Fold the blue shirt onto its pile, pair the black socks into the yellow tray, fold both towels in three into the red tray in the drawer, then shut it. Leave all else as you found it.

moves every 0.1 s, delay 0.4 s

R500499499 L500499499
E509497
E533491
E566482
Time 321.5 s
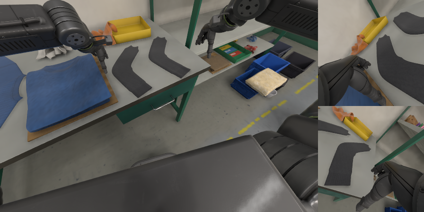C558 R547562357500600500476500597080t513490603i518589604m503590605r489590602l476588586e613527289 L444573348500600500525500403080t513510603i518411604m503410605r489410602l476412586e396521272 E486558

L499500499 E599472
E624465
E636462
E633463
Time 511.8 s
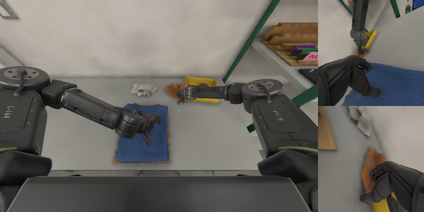C555 R543653375523597511458500591053t513506605i517572605m503572605r490572602l477573592e584566304 L495620303500600500436500423054t513494605i518427606m503427605r489426602l477425592e410553302 E500554

Rt500504500i500495500m500495500r500495500l500496500
Rt500504500i500495500m500495500r500495500l500496500
Rt500504500i500495500m500495500r500495500l500496500
Rt500505500i500495500m500495500r500495500l500496500
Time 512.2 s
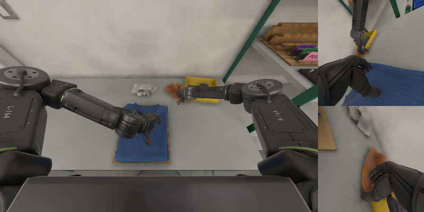C555 R543653375523597511458500591042t513511605i517565605m503565605r490566602l477568592e584566304 L495620303500600500436500423054t513494605i518427606m503427605r489426602l477425592e410553302 E500554

Rt500505500i500495500m500495500r500495500l500496500
Rt500505500i500495500m500495500r500495500l500496500
Rt500505500i500495500m500495500r500495500l500496500
Rt500506500i500495500m500495500r500495500l500495500
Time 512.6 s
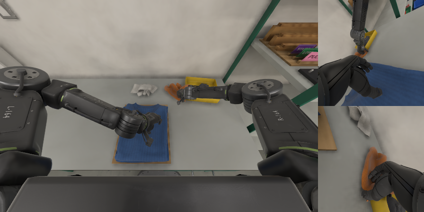C555 R543653375523597511458500591031t513515605i517559605m503559605r490560602l477563592e584566304 L495620303500600500436500423054t513494605i518427606m503427605r489426602l477425592e410553302 E500554

Rt500506500i500495500m500495500r500495500l500495500
Rt500506500i500495500m500495500r500495500l500495500
Rt500506500i500494500m500495500r500495500l500494500
Rt500506500i500494500m500495500r500495500l500494500
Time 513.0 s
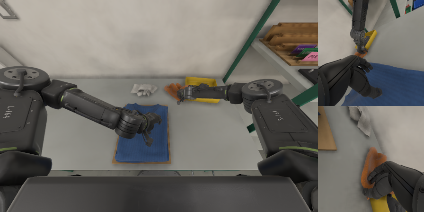C555 R543653375523597511458500591021t513520605i517555605m503554605r490554602l477559592e584566304 L495620303500600500436500423054t513494605i518427606m503427605r489426602l477425592e410553302 E500554

Rt500506500i500493500m500494500r500495500l500494500
Rt500507499i500493499m500494499r500495500l500494500
Rt500509499i500492498m500493499r500495500l500494500
Rt500508499i500492498m501493499r500495500l500494500
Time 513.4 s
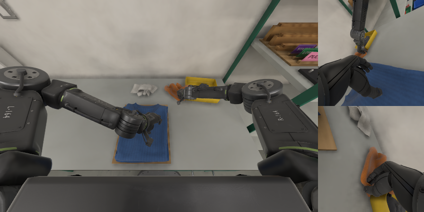C555 R543653375523597511458500591009t513527605i517549606m503548606r490548602l477552592e584566304 L495620303500600500436500423054t513494605i518427606m503427605r489426602l477425592e410553302 E500554

Rt501512496m501496498r500496500l500494499
Rt502527490i498485494m501492496
Rt504539481i497480490m501489493
Rt505541478i496479489m501487493
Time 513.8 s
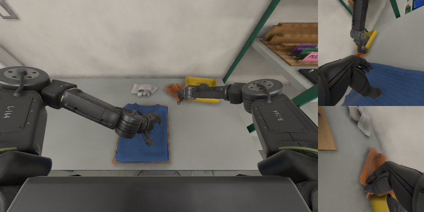C555 R543653375523597511458500591003t512528606i518545606m503544606r490542603l477545592e584566304 L495620303500600500436500423054t513494605i518427606m503427605r489426602l477425592e410553302 E500554

Ri495481490
hold
hold
Ri497479489
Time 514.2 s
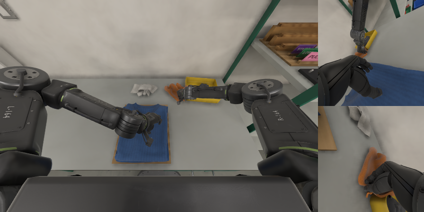C555 R543653375523597511458500591001t513528606i521541605m503543606r490539603l477540592e584566304 L495620303500600500436500423054t513494605i518427606m503427605r489426602l477425592e410553302 E500554

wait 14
R500494499500500501500
R500487498499501502500
R499477497498502504500
R498470497498502505500
R497466497498503506500e509476499
R497464498498503506500
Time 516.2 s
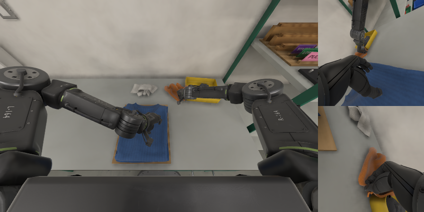C555 R543652375523597511458500591001t512529606i518542606m504543607r490539603l478540591e584566304 L495620303500600500436500423054t513494605i518427606m503427605r489426602l477425592e410553302 E500554

R496464498498503506500
R496464499498503506500
R495464499499504507500
R495464499500504507500
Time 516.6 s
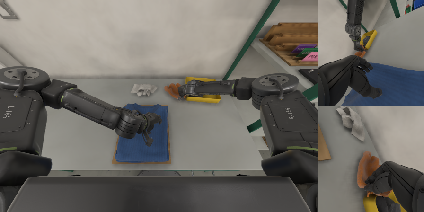C555 R542643374518598508461499592001t512529606i518542606m504543607r490539603l477540591e588560303 L495620303500600500436500423054t513494605i518427606m503427605r489426602l477425592e410553302 E500554

R495464499501505507500
R494464500502505507500e507486496
R494465501502505507500e506486496
R493466501502505507500e505486496
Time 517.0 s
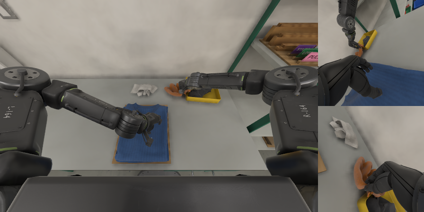C555 R540633374512599506464499593001t512529606i518542606m504543607r490539603l477540591e591553302 L495620303500600500436500423054t513494605i518427606m503427605r489426602l477425592e410553302 E500554

R494471501501504506500e502488498
R495477501501504505500
R497485500
hold
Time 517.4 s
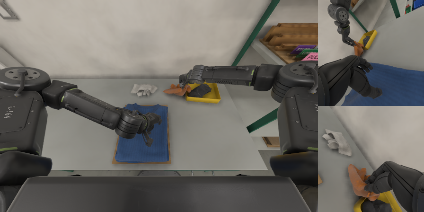C555 R538620374503600507470494595001t512529606i518542606m504544607r490539603l477540591e594548301 L495620303500600500436500423054t513494605i518427606m503427605r489426602l477425592e410553302 E500554

R499497499
hold
hold
hold
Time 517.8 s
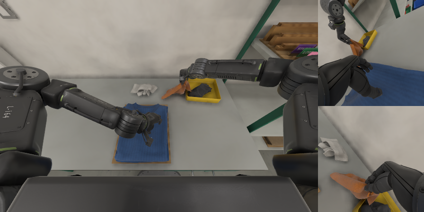C555 R537612375498600509474491596001t512529606i518542605m504544607r490539603l477540591e595544300 L495619303500600500436500423054t513494605i518427606m503427605r489426602l477425592e410553302 E500554

hold
R499500499
hold
hold
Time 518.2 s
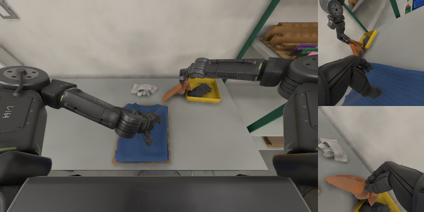C555 R536612375498600509475491596001t512529606i518542605m504544607r490539603l477540591e595544300 L495619303500600500436500423054t513494605i518427606m503427605r489426602l477425592e410553302 E500554

hold
R500492498501500500500
R500484498503501501500
R500473498505502501500
R500466498506503502500
R500462498507503502500
R500461497508503502500e508486492
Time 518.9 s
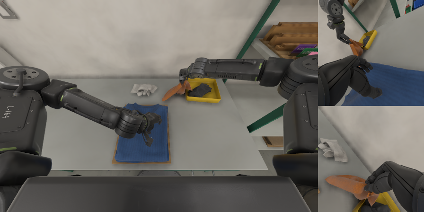C555 R536612375498600509475491596001t512529606i518542605m504544607r490539603l477540591e595544300 L495619303500600500436500423054t513494605i518427606m503427605r489426602l477425592e410553302 E500554

R501463494509503502500
R502464489509503502500
R504467482509503502500
R506469475509503502500
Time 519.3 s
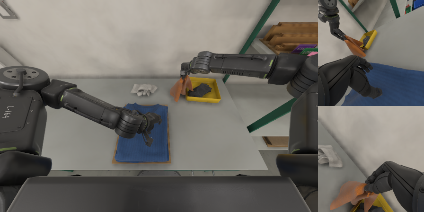C555 R536600375496599516478483596001t512530606i518542606m504544607r490539603l477540591e598541297 L495619303500600500436500423054t513494605i518427606m503427605r489426602l477425592e410553302 E500554

R506475474508502501500
R505480477507502501500
R503488485
Rt506539479
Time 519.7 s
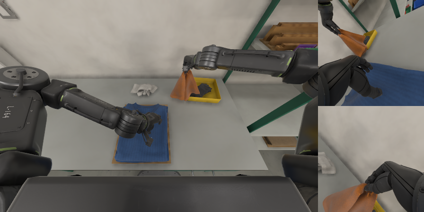C555 R537588372495596527482473594001t512530606i518542606m504544607r490539603l477540591e602537293 L495619303500600500436500423054t513494605i518427606m503427605r489426602l477425592e410553302 E500554

hold
hold
hold
hold
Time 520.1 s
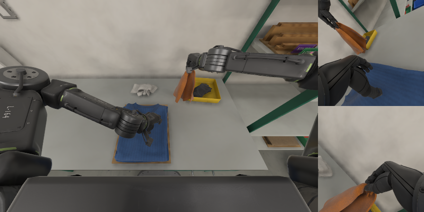C555 R539582366494594534484466593001t512530606i518542606m504544607r490539603l477540591e608537288 L495619303500600500436500423054t513494605i518427606m503427605r489426602l477425592e410553302 E500554

hold
R499497499e499495501 L500497499e500497500
R499490499e499488501 L500490499e500490500
R499481499e499480501 L499481499e500481500
